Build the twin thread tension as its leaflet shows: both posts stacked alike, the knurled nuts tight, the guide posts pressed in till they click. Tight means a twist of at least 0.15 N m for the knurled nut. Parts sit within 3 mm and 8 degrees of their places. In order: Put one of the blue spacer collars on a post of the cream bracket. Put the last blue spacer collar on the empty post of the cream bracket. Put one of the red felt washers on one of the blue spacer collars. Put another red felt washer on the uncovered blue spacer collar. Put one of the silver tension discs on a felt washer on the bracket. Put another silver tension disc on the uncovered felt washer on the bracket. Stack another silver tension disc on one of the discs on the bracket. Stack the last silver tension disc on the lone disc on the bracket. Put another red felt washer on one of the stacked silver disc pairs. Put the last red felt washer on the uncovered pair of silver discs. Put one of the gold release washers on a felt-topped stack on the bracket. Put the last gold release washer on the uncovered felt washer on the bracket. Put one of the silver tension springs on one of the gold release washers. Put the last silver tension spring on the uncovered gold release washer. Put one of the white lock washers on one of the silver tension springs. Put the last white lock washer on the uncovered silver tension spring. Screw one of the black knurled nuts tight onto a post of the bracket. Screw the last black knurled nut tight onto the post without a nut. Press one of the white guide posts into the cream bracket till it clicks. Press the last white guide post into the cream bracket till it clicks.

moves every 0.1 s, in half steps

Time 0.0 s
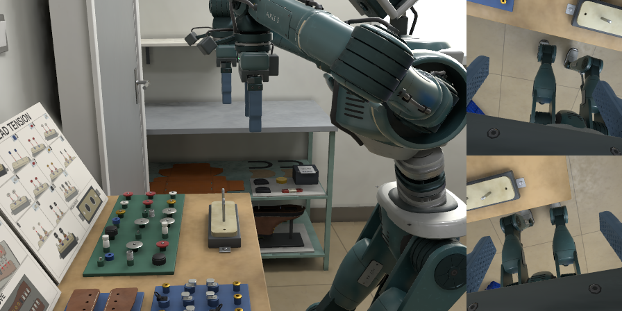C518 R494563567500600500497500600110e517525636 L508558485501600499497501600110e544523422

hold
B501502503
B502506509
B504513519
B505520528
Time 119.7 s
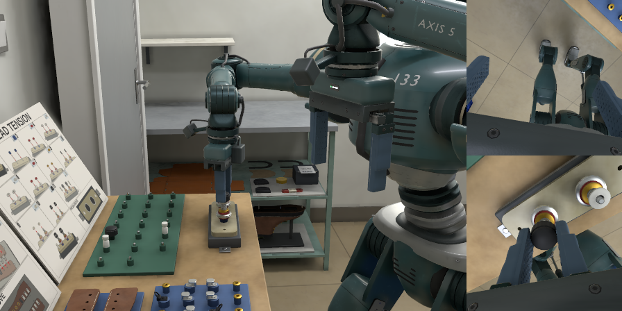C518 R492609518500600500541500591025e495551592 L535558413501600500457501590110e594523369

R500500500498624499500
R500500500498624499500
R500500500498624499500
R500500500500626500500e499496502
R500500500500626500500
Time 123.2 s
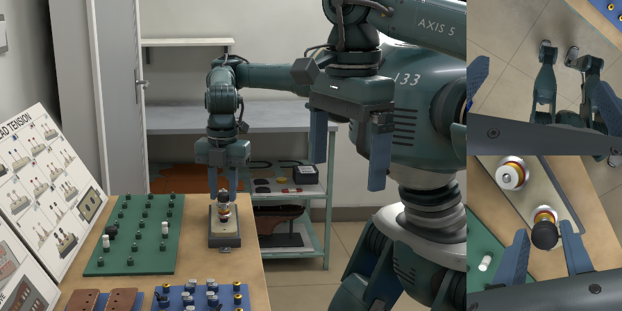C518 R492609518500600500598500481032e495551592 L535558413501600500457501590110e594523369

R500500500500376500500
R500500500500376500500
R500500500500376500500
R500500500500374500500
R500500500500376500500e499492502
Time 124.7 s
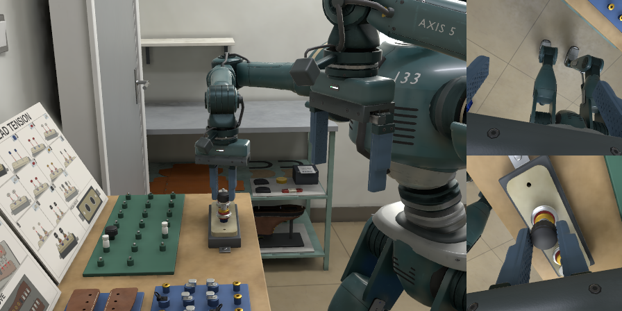C518 R493609518500600500402500519026e495550592 L535558413501600500457500590110e594523369

R500500500502496501500
R500500500500508500500
R500500500500550500492e499492502
R500500500500596500500
R500500500500618500500
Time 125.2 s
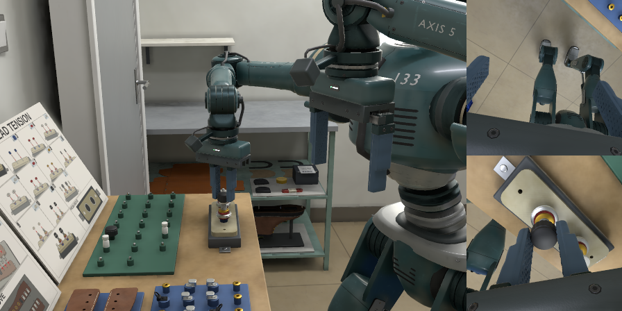C518 R493609518500600500420500560025e495550592 L535558413501600500457501590110e594523369

R500500500500622500500
R500500500500624500500
R500500500500626500500
R500500500498624499500e501498498
R500500500498624499500
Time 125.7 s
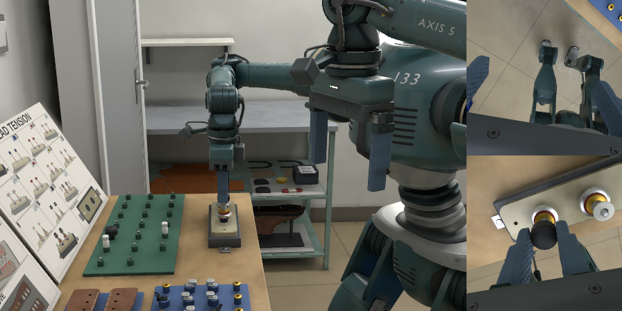C518 R493609518500600500520500598025e495551592 L535558413501600500457501590110e594523369

R500500500498624499500
R500500500498624499500
R500500500498624499500e501498498
R500500500498626499500
R500500500500626500500
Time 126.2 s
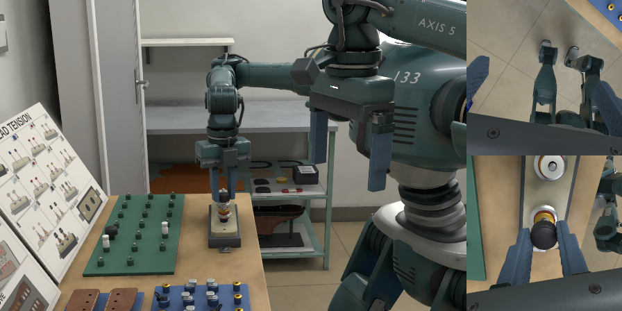C518 R493609518500600500597500525025e495551592 L535558413501600500457501590110e594523369

R500500500500626500500
R500500500500624500500
R500500500500626500500e499494502
R500500500498626499500
R500500500498624499500
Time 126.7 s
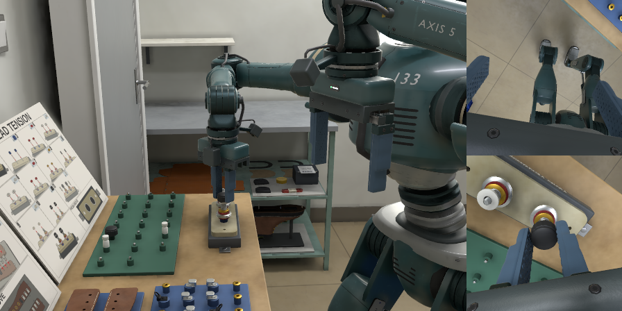C518 R493609518500600500564500423025e495551592 L535558413501600500457501590110e594523369

R500500500500626500500
R500500500500624500500
R500500500498626499500
R500500500498624499500e501498498
R500500500498624499500
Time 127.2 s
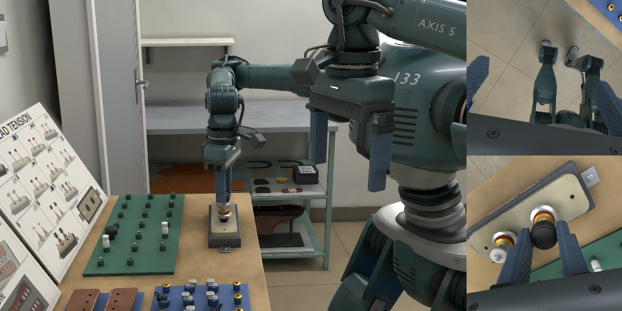C518 R493609518500600500460500409025e495552592 L535558413501600500457501590110e594523369

R500500500498626499500
R500500500498626499500
R500500500500618500514
R500500500500576500506e499494502
hold
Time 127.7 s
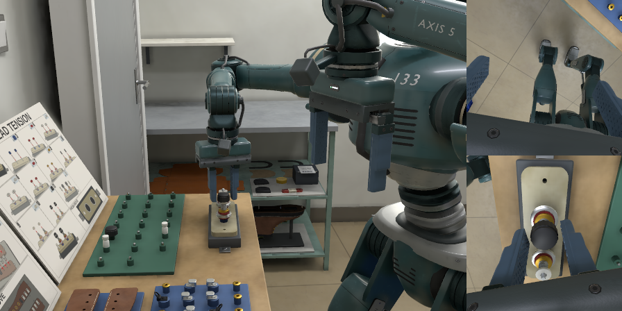C518 R492609518500600500403500475031e495552592 L535558413501600500457501590110e594523369

hold
R500500500500500500500
hold
hold
R500500500500450500500
R500500500500400500500
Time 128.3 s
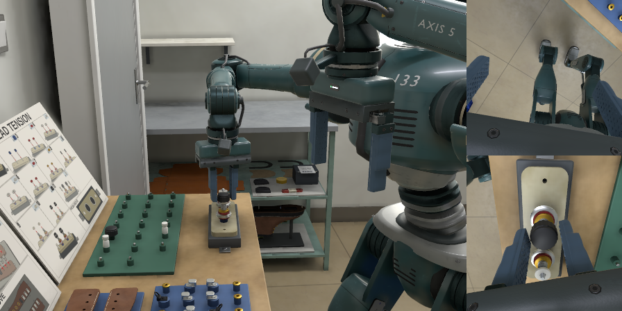C518 R492609518500600500407500463031e495552592 L535558413501600500457501590110e594524369

R500500500500378500500
R500500500500376500500
R500500500500376500500e500496500
R500500500500374500500
R500500500499374502500
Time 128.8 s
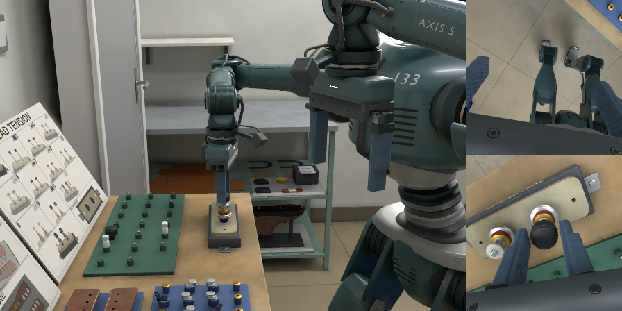C518 R492609518500600500492500400031e495552592 L535558413501600500457500590110e594523369

R500502500499374502500
R500500500500376500500e499494502
R500500500502376501500
R500498500501376503500
R500500500500374500500
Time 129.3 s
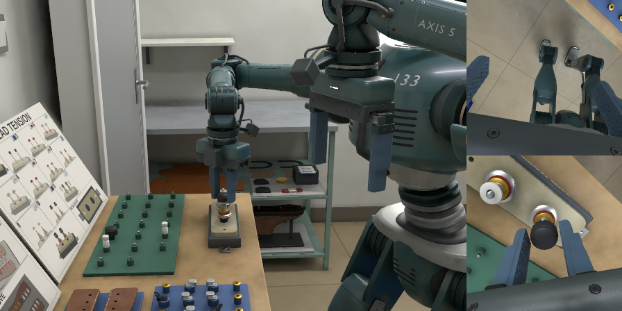C518 R493609517500600500586500450031e495551592 L535558413501600500457501590110e594524369

R500500500500374500500
R500500500500376500500e500494500
R500500500500376500500
R500500500500376500500
R500500500500376500500
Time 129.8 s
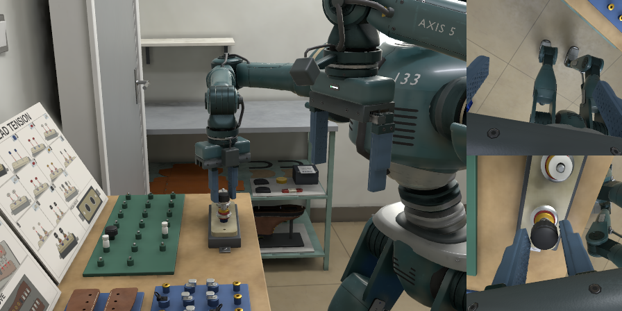C518 R493609517500600500583500556031e495551592 L535558413501600500457501590110e594523369

R500500500500374500500
R500500500500376500500e499492502
R500500500500374500500
R500500500499374502500
R500500500500374500500
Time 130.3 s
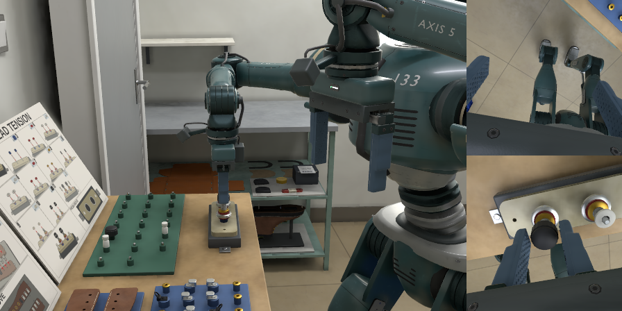C518 R492609517500600500485500599031e495550592 L535558413501600500457501590110e594524369

R500500500502376501500
R500500500502376501500
R500500500500376500500e499494497
R500500500500382500487
R500500500500426500500
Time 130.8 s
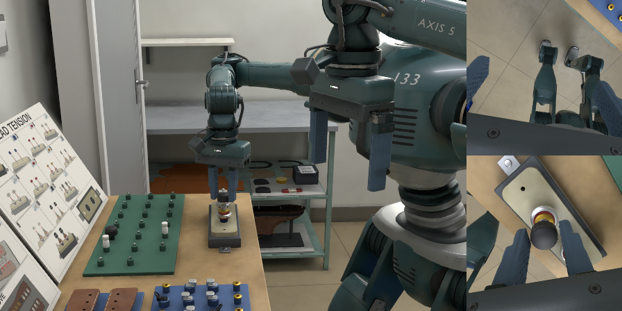C518 R492609517500600500405500531031e495550592 L535558413501600500457501590110e594523369

R500500500500472500500
hold
R500500500500508500500
R500500500500550500493
R500500500500596500500
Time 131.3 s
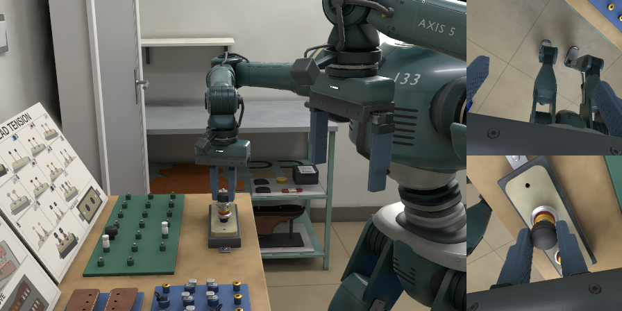C518 R493609517500600500405500532025e495550592 L535558413501600500457501590110e594523369

R500500500500620500500
R500500500500626500500e499494502
R500500500500624500500
R500500500500626500500
R500500500500624500500
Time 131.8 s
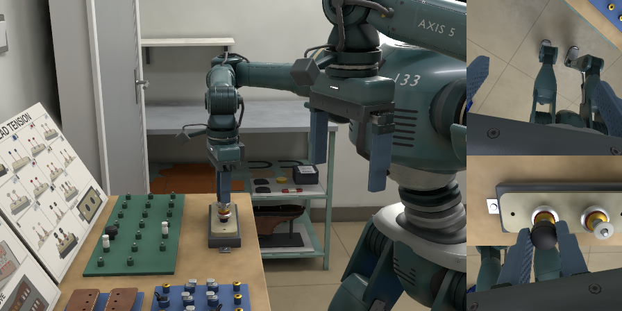C518 R492609518500600500486500599025e495550592 L535558413501600500457501590110e594523369

R500500500500626500500
R500500500500626500500
R500500500500624500500e500500500
R500500500500624500500
R500500500500624500500
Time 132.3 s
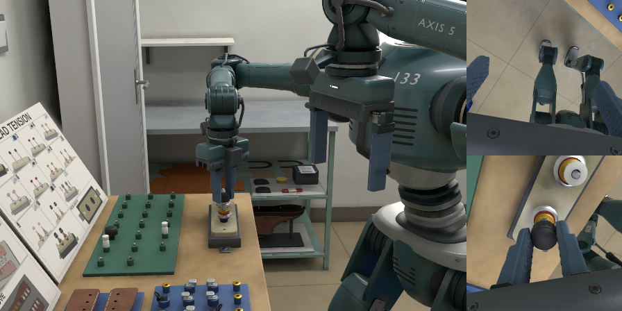C518 R492609518500600500583500556025e495551592 L535558413501600500457501590110e594523369

R500500500498626499500e501498498
R500500500498624499500
R500500500500624500500
R500500500500626500500
R500500500500626500500
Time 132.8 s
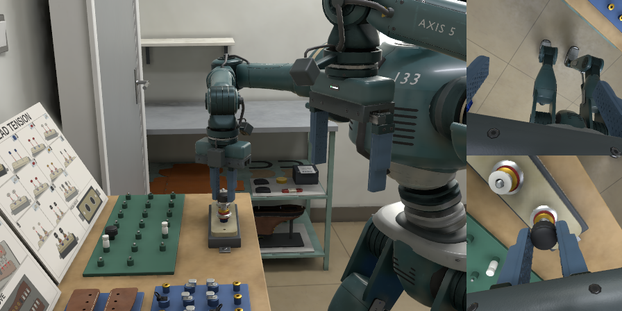C518 R493609518500600500586500449025e495551592 L535558413501600500457501590110e594523369

R500500500498626499500e501500498
R500500500498624499500
R500500500498624499500
R500500500498624499500
R500500500498626499500e501496503
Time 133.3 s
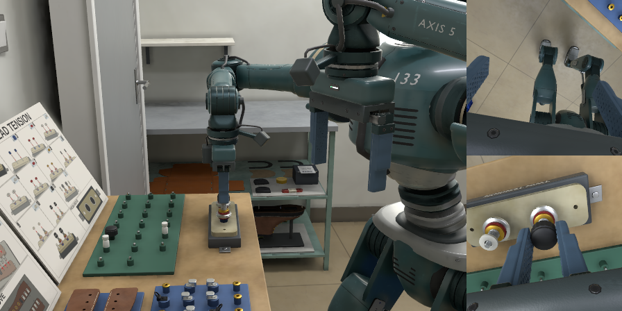C518 R493609518499600500491500400025e495552592 L535558413501600500457500590110e594523369

R500500500498624499500
R500500500498626499500
R500500500498626499500
R500500500498616499514
R500500500500574500507
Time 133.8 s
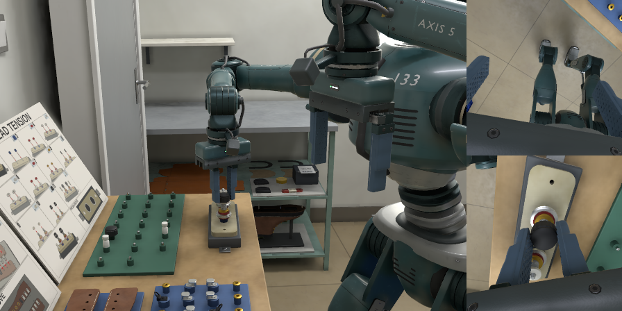C518 R493609517500600500407500463030e495553592 L535558413501600500457501590110e594523369

R500500500500530500500
hold
hold
hold
R500500500500454500500e499492497
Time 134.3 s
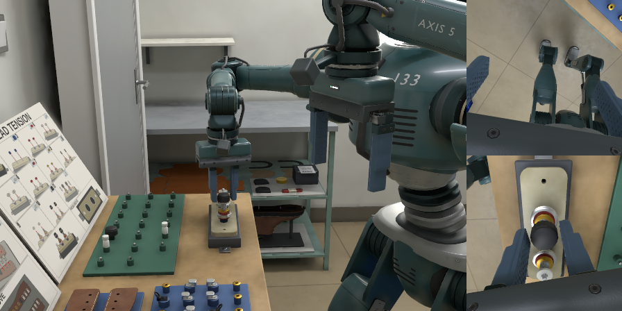C518 R493609518500600500404500473032e495553592 L535558413501600500457501590110e594523369

R500500500500406500500
R500500500500384500500
R500502500500384500500
R500500500500384500500
R500500500500384500500e499492502
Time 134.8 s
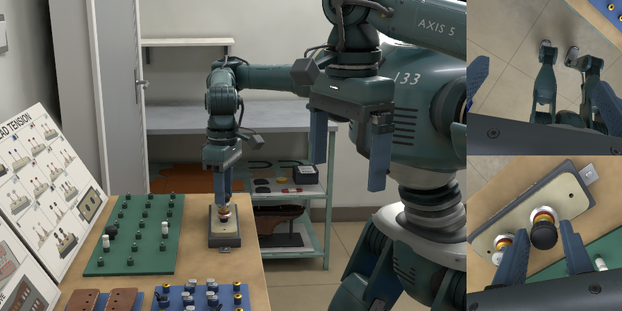C518 R493609518500600500473500404032e495552592 L535558413501600500457501590110e594523369

R500500500500384500500
R500500500499384502500
R500500500499382502500
R499500502500382500500
R500500500502384501500
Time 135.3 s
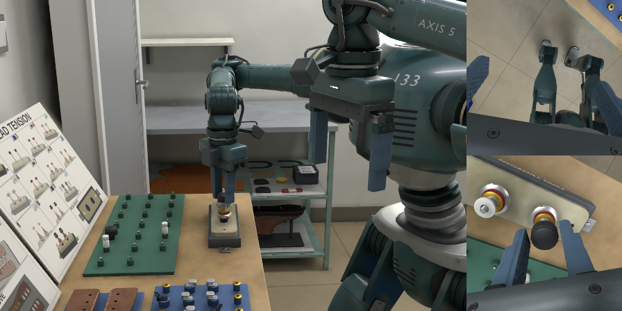C518 R492609518500600500570500429032e495552592 L535558413501600500457501590110e594524369

R500500500500384500500e499496497
R500500500500384500500
R499500502499386502500
R500500500499384502500
R500500500500384500500e499496497
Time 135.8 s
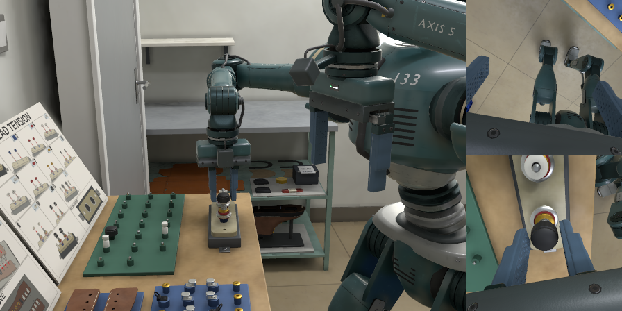C518 R492609518500600500597500525032e495551593 L535558413501600500457501590110e594523369

R500500500502382501500
R500500500500384500500
R500500500500384500500
R500500500500384500500e499496497
R500500500500384500500
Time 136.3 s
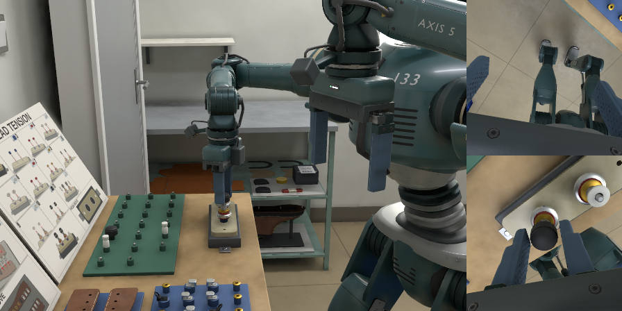C518 R493609518500600500527500596032e495551592 L535558413501600500457501590110e594523369

R500500500500390500487
R500500500500430500500
hold
hold
R500500500500508500500
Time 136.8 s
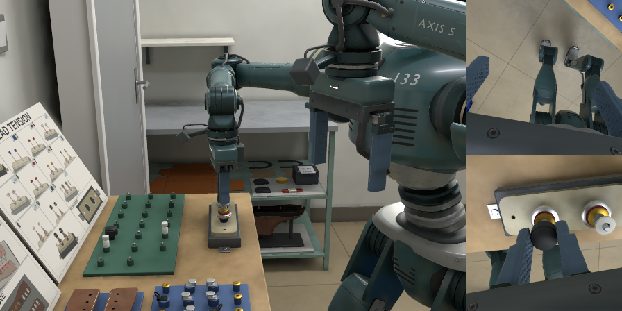C518 R492609518500600500486500599025e495551592 L535558413501600500457501590110e594523369

R500500500500544500492
R500500500500586500500
R500500500500610500500e499498497
R500500500500612500500
R500500500500614500500
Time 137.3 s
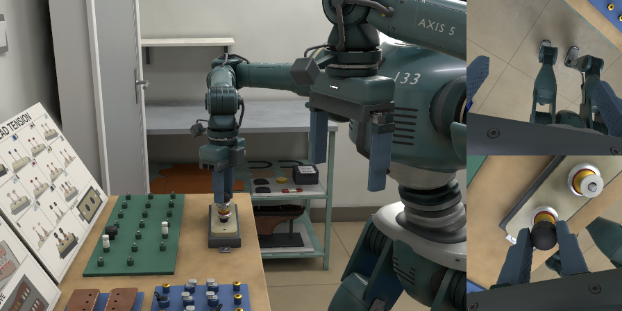C518 R492610518500600500562500578025e495551592 L535558413501600500457501590110e594523369

R500500500500614500500
R500500500500614500500e499496502
R500500500500614500500
R500500500498614499500
R500498500498612499500
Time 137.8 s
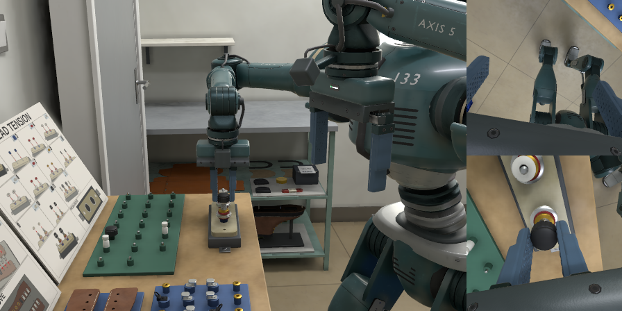C518 R493610518500600500599500488025e495551592 L535558413501600500457501590110e594523369

R500498500498614499500
R500500500501614498500e498498499
R500498500501614498500
R500498500498614499500
R500498500498614499500
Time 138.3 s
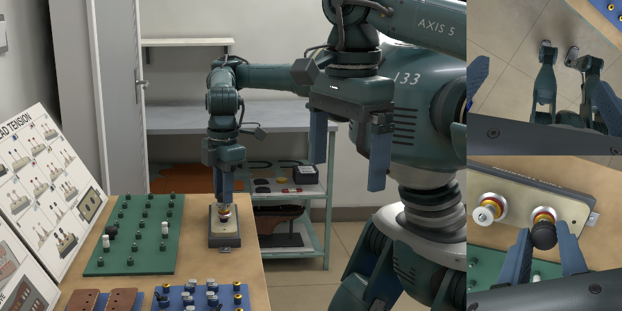C518 R493610518500600500541500409025e495552592 L535558413501600500457501590110e594523369

R500498500498614499500
R500500500500614500500e499496502
R500500500500612500500
R500500500498614499500
R500498500498606499500
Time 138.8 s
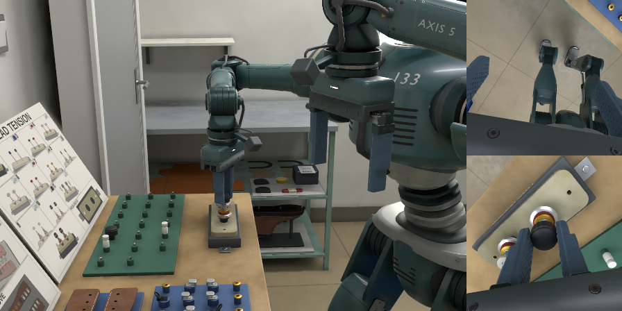C518 R493610518500600500445500417025e495552592 L535558413501600500457501590110e594523369

R500498500498568499500
R500500500500528500500
hold
hold
R500500500500502500514
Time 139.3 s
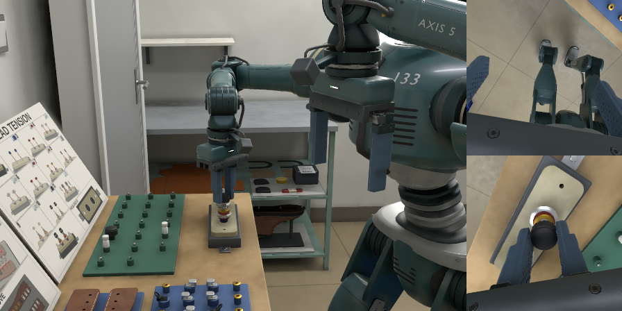C518 R493610518500600500429500429025e495552592 L535558413501600500457501590110e594523369

R500500500500502500510
hold
hold
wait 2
R500480500
R494460499500494500504
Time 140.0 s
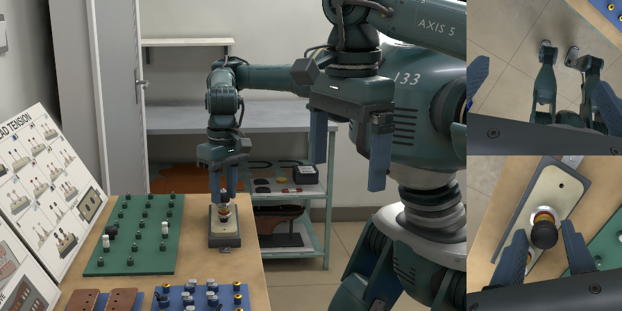C518 R493608518500600500429500430035e495552592 L535558413501600500457501590110e594523369

R471448495500460500500
R443452492500422500500e489480487
R417478489500402500500e486490479
R403504486500396500500e482502474
R398522487502392501500e480506471
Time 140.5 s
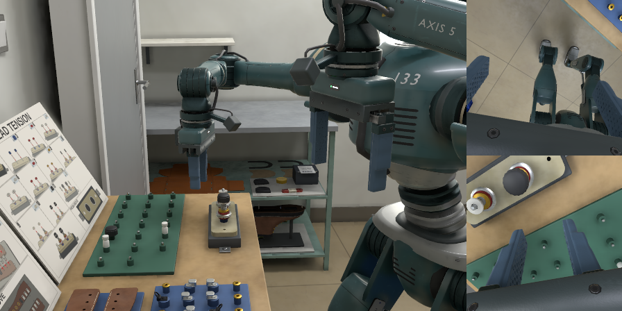C518 R477600515501600500485500401039e492549589 L535558413501600500457501590110e594523369

R392528485501390503500
R392530485499390502500
R396530487499392502500
R398530487499394502500
R397530485499394502500
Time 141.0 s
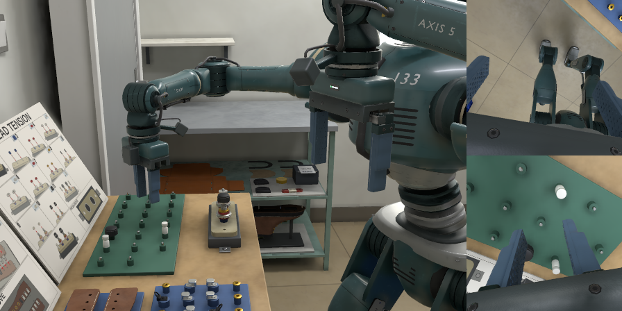C518 R449607512501600500574499432039e486552577 L535558413501600500457501590110e594523369

R403534486501392503500
R422542489500388504500
R444544494499396502500
R471536498499432502500
R489526499501466503500
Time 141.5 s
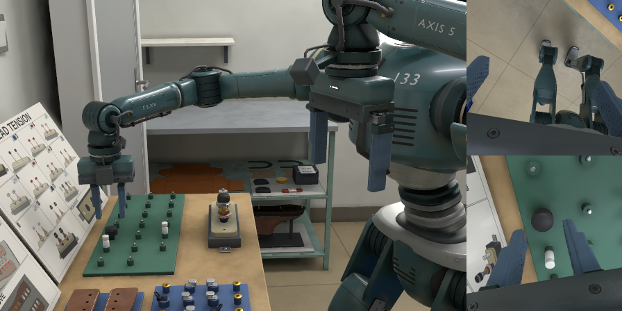C518 R432616510501600500599499513039e482556565 L535558413501600500457501590110e594523369

R498514499501486503500
hold
R500500500
hold
R500506500
R500522500e499502497
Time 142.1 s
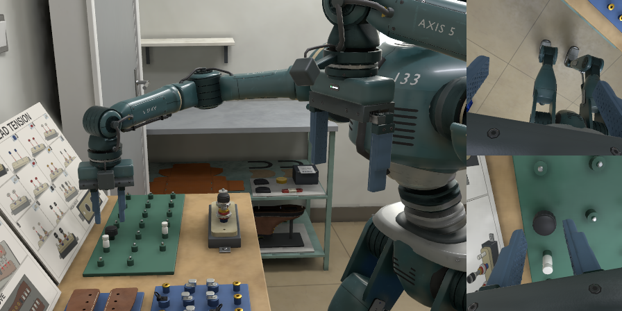C518 R431618510500600500598500519039e482556565 L535558413501600500457501590110e594523369

R500534500
R500532500
R500522500
R500510500
R500502500
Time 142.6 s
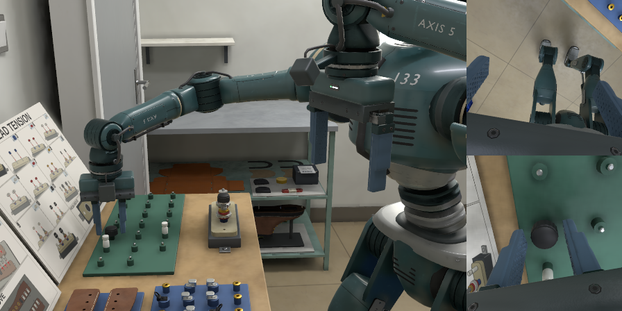C518 R431625510500600500598500519039e482558564 L535558413501600500457501590110e594523369

R500500500500500500479
hold
hold
hold
hold
hold
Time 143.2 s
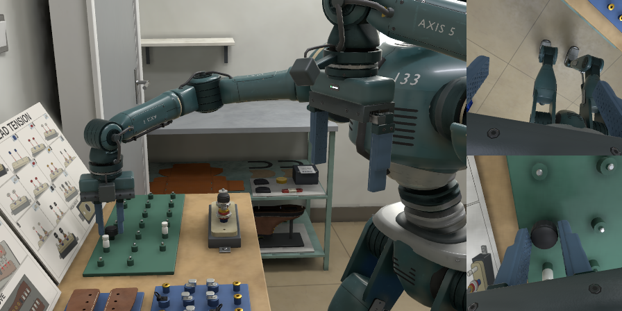C518 R432625510500600500598500519026e482558564 L535558413501600500457501590110e594523369

hold
hold
hold
R500500500500500500491
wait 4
R500484500
R504468502500496500500
R522456510500478500500
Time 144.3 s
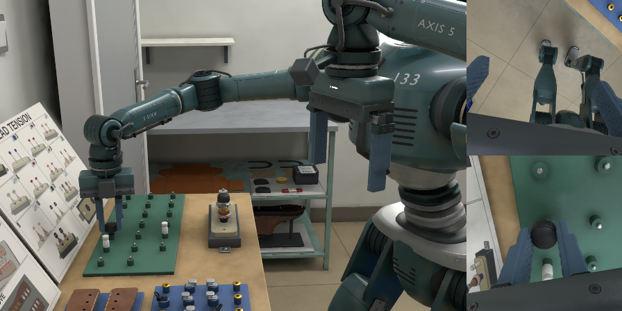C518 R432622510500600500598500520025e482557565 L535558413501600500457501590110e594523369

R545456518500454500500
R567462527500426500500
R584472534501406498500
R594480537501396498500
R595480538501390498500
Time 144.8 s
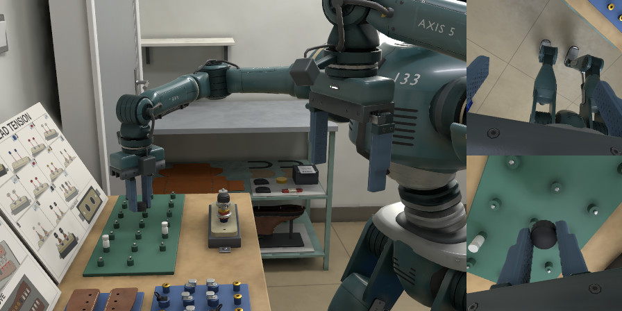C518 R449613517499600500564501577025e488553581 L535558413501600500457500590110e594523369

R594480537501392498500
R594480537501392498500
R595480536501392498500e540482556
R594482537501394498500
R595482538501392498500
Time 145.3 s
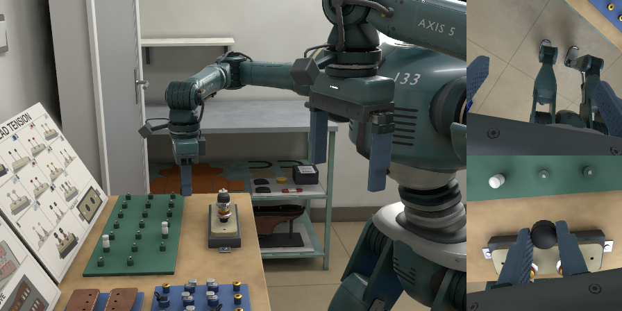C518 R474607526499600500473500596025e499550597 L535558413501600500457500590110e594523369

R592484536500392500500
R579490531500394500500
R560500524503402499500
R534508512503434499500
R514510503501470498500
